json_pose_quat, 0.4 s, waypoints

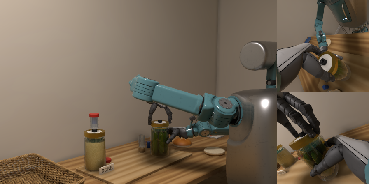R 480 318 90, -22 91 -34, 97 24 0, 94, tips 15 -9 124, 20 100 125, 3 100 126. L 475 331 182, 2 -1 -100, 6 100 -1, 90, tips 16 3 125, 20 -102 125, 6 -102 125. Base. Camera -959 930 529, 94 -32 -13, -32 -95 -1
{"right": {"position": [0.480, 0.318, 0.090], "rotation": [0.451, -0.506, -0.645, -0.354], "gripper": 0.094, "thumb": [0.015, -0.009, 0.124], "index": [0.020, 0.100, 0.125], "middle": [0.003, 0.100, 0.126]}, "left": {"position": [0.475, 0.331, 0.182], "rotation": [0.010, 0.030, 0.999, -0.007], "gripper": 0.090, "thumb": [0.016, 0.003, 0.125], "index": [0.020, -0.102, 0.125], "middle": [0.006, -0.102, 0.125]}, "base": [0.000, 0.000, 0.000]}

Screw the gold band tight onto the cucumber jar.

{"right": {"rotation": [0.450, -0.505, -0.645, -0.354], "gripper": 0.096, "thumb": [0.015, -0.012, 0.123], "index": [0.021, 0.105, 0.125], "middle": [0.004, 0.106, 0.126]}, "left": {"position": [0.475, 0.331, 0.199], "rotation": [0.010, 0.031, 0.999, -0.007], "gripper": 0.096, "thumb": [0.016, 0.012, 0.123], "index": [0.021, -0.106, 0.124], "middle": [0.005, -0.106, 0.125]}}
